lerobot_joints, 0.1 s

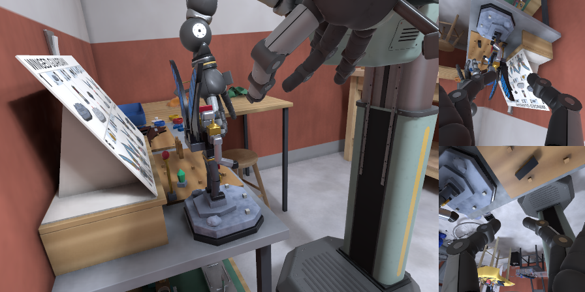R joints 117 11 -128 99 -40 29 -61, 490 10 152, -14 21 -97, -46 -88 -12, 31, tips 0 -26 145, 23 103 129, 0 24 146, -23 102 129. L joints 124 77 -115 96 -66 37 -36, 548 370 303, 26 -61 -75, 92 40 -1, 44, tips 0 32 145, 23 -103 129, 0 -30 147, -23 -102 129. Torso joints 748. Base. Camera 706 629 345, -29 -89 -34, -94 34 -8
{"right_j1.pos": 116.9, "right_j2.pos": 10.6, "right_j3.pos": -128.4, "right_j4.pos": 99.3, "right_j5.pos": -40.4, "right_j6.pos": 29.4, "right_j7.pos": -61.3, "right_grip.pos": 25, "right_thumb_x.pos": 0.0, "right_thumb_y.pos": -25.6, "right_thumb_z.pos": 145.1, "right_index_x.pos": 23.0, "right_index_y.pos": 102.8, "right_index_z.pos": 129.0, "right_middle_x.pos": 0.0, "right_middle_y.pos": 23.5, "right_middle_z.pos": 146.3, "right_ring_x.pos": -23.0, "right_ring_y.pos": 102.2, "right_ring_z.pos": 129.1, "left_j1.pos": 124.2, "left_j2.pos": 76.7, "left_j3.pos": -114.8, "left_j4.pos": 95.6, "left_j5.pos": -65.5, "left_j6.pos": 37.3, "left_j7.pos": -36.5, "left_grip.pos": 35, "left_thumb_x.pos": 0.0, "left_thumb_y.pos": 31.7, "left_thumb_z.pos": 144.8, "left_index_x.pos": 23.0, "left_index_y.pos": -102.9, "left_index_z.pos": 128.7, "left_middle_x.pos": 0.0, "left_middle_y.pos": -29.6, "left_middle_z.pos": 146.5, "left_ring_x.pos": -23.0, "left_ring_y.pos": -102.4, "left_ring_z.pos": 129.1, "t1.pos": 747.7, "forward.pos": 0.0, "left.pos": 0.0, "turn_left.pos": 0.0}

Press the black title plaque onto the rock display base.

{"right_j1.pos": 115.0, "right_j2.pos": 8.1, "right_j3.pos": -129.4, "right_j4.pos": 97.1, "right_j5.pos": -43.8, "right_j6.pos": 30.5, "right_j7.pos": -76.5, "right_grip.pos": 25, "right_thumb_x.pos": 0.0, "right_thumb_y.pos": -25.3, "right_thumb_z.pos": 144.8, "right_index_x.pos": 23.0, "right_index_y.pos": 102.2, "right_index_z.pos": 129.3, "right_middle_x.pos": 0.0, "right_middle_y.pos": 23.3, "right_middle_z.pos": 146.2, "right_ring_x.pos": -23.0, "right_ring_y.pos": 102.0, "right_ring_z.pos": 129.3, "left_j1.pos": 124.1, "left_j2.pos": 76.7, "left_j3.pos": -114.8, "left_j4.pos": 95.6, "left_j5.pos": -65.5, "left_j6.pos": 37.3, "left_j7.pos": -36.5, "left_grip.pos": 35, "left_thumb_x.pos": 0.0, "left_thumb_y.pos": 31.8, "left_thumb_z.pos": 144.8, "left_index_x.pos": 23.0, "left_index_y.pos": -103.4, "left_index_z.pos": 129.1, "left_middle_x.pos": 0.0, "left_middle_y.pos": -29.1, "left_middle_z.pos": 146.4, "left_ring_x.pos": -23.0, "left_ring_y.pos": -101.9, "left_ring_z.pos": 129.8, "t1.pos": 747.5, "forward.pos": 0.0, "left.pos": 0.1, "turn_left.pos": 0.0}
